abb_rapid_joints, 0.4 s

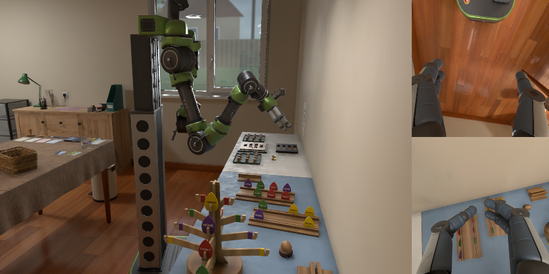R joints 29 13 135 46 -107 95, 536 -376 1150, 61 -26 -74, -34 -94 5, 13, tips 0 -15 145, 12 15 146, -12 15 146. L joints 88 -27 133 -41 -103 -99, 17 422 887, 0 0 -100, -100 0 0, 126, tips 0 75 145, 12 -74 147, -12 -74 147. Torso joints 665. Base. Camera 273 -1616 1404, -5 97 -24, 100 5 0
T_ROB_R: MoveAbsJ [29.1,13.1,134.9,46.0,-107.0,95.0], vmax, fine, tool0;
T_ROB_R: g_MoveTo 13.1;
T_ROB_R: Set_thumb [0.0,-15.3,145.1];
T_ROB_R: Set_index [11.5,15.0,146.5];
T_ROB_R: Set_middle [-11.5,14.8,146.4];
T_ROB_L: MoveAbsJ [88.0,-27.3,132.6,-41.3,-102.9,-98.6], vmax, fine, tool0;
T_ROB_L: g_MoveTo 126.1;
T_ROB_L: Set_thumb [0.0,75.2,145.4];
T_ROB_L: Set_index [11.5,-74.1,146.5];
T_ROB_L: Set_middle [-11.5,-74.1,146.5];
Set_torso [664.8];
Set_base [0.0,0.0,0.0];

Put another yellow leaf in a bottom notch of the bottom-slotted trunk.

T_ROB_R: MoveAbsJ [30.6,11.8,132.6,46.4,-105.2,91.8], vmax, fine, tool0;
T_ROB_R: g_MoveTo 13.2;
T_ROB_R: Set_thumb [0.0,-15.0,144.5];
T_ROB_R: Set_index [11.5,15.1,146.4];
T_ROB_R: Set_middle [-11.5,14.7,146.3];
